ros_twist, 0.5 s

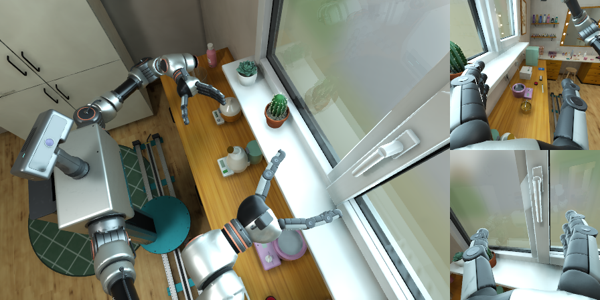R 631 -377 831, 97 25 3, 25 -96 -8, 126, tips 0 -76 145, 23 75 147, 0 73 146, -23 73 147. L 525 38 584, 21 -98 -7, -98 -20 -9, 126, tips 0 76 145, 23 -74 147, 0 -74 147, -23 -74 147. Base. Camera 464 -463 1322, 9 40 -91, 94 -35 -6

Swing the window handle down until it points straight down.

right_twist: {linear: {x: -0.057, y: 0.000, z: 0.001}, angular: {x: 0.00, y: 0.00, z: 0.00}}
right_gripper: {position: 0.126}
right_thumb: {thumb_x: 0.000, thumb_y: 0.000, thumb_z: 0.000}
right_index: {index_x: 0.000, index_y: 0.000, index_z: 0.000}
right_middle: {middle_x: 0.000, middle_y: 0.000, middle_z: 0.000}
right_ring: {ring_x: 0.000, ring_y: 0.000, ring_z: 0.000}
left_twist: {linear: {x: 0.000, y: 0.000, z: 0.000}, angular: {x: 0.00, y: 0.00, z: 0.00}}
left_gripper: {position: 0.126}
left_thumb: {thumb_x: 0.000, thumb_y: 0.000, thumb_z: 0.000}
left_index: {index_x: 0.000, index_y: 0.000, index_z: 0.000}
left_middle: {middle_x: 0.000, middle_y: 0.000, middle_z: 0.000}
left_ring: {ring_x: 0.000, ring_y: 0.000, ring_z: 0.000}
cmd_vel: {linear: {x: 0.000, y: 0.000}, angular: {z: 0.000}}
